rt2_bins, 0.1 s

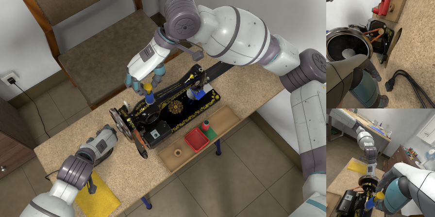R 695 -119 1062, 0 3 -100, 21 98 3, 18, tips 21 37 153, 34 75 154, 9 76 154. L 755 92 815, 67 3 -74, -3 100 1, 28, tips 22 -25 153, 22 -91 154, 8 -54 93. Base. Camera 324 61 1800, 35 -21 -91, -59 -81 -3

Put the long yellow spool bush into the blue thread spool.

0 128 128 125 128 128 128 248 128 128 128 128 128 128 128 128 128 128 128 128 128 128 128 197 128 128 128 128 128 128 128 128 128 128 128 128
